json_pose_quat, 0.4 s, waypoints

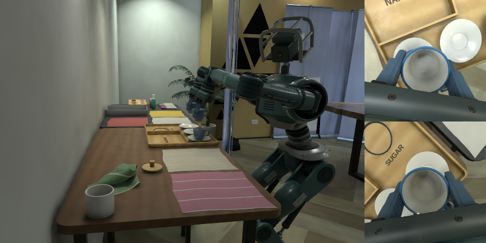R 432 -269 935, 28 -21 -94, -58 -82 1, 61. L 450 -34 939, 27 -19 -94, -57 -82 0, 61. Base. Camera 780 1267 1185, -19 -96 -21, -98 19 2
{"right": {"position": [0.432, -0.269, 0.935], "rotation": [0.057, 0.939, -0.297, 0.166], "gripper": 0.061}, "left": {"position": [0.450, -0.034, 0.939], "rotation": [0.050, 0.941, -0.292, 0.161], "gripper": 0.061}, "base": [0.000, 0.000, 0.000]}

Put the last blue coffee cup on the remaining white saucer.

{"right": {"position": [0.433, -0.268, 0.935], "gripper": 0.051}, "left": {"position": [0.451, -0.033, 0.939], "gripper": 0.051}, "base": [-0.008, -0.019, -0.010]}
